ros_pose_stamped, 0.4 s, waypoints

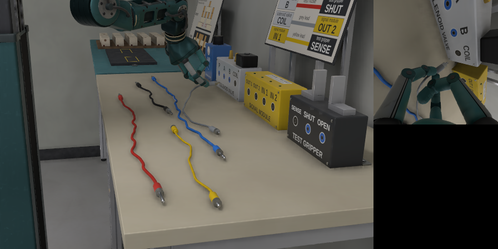R 413 207 879, 60 -7 -79, 47 -77 43, 11, tips 0 -7 148, -19 -11 99, -12 7 151. Base. Camera 65 -1067 1145, 21 93 -29, 98 -22 1
pose: {position: {x: 0.4126, y: 0.2065, z: 0.8789}, orientation: {x: 0.896, y: 0.306, z: 0.288, w: 0.140}}
gripper: {position: 0.0112}
thumb: {thumb_x: 0.0000, thumb_y: -0.0066, thumb_z: 0.1476}
index: {index_x: -0.0187, index_y: -0.0108, index_z: 0.0990}
middle: {middle_x: -0.0117, middle_y: 0.0067, middle_z: 0.1513}
base: {forward: 0.0000, left: 0.0000, turn_left: 0.000}

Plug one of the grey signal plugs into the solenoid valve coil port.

pose: {position: {x: 0.4451, y: 0.2048, z: 0.8777}, orientation: {x: 0.895, y: 0.308, z: 0.290, w: 0.142}}
gripper: {position: 0.0000}
thumb: {thumb_x: 0.0000, thumb_y: 0.0024, thumb_z: 0.1414}
index: {index_x: -0.0185, index_y: -0.0112, index_z: 0.0995}
middle: {middle_x: -0.0046, middle_y: 0.0030, middle_z: 0.1476}
base: {forward: -0.0002, left: 0.0000, turn_left: 0.001}
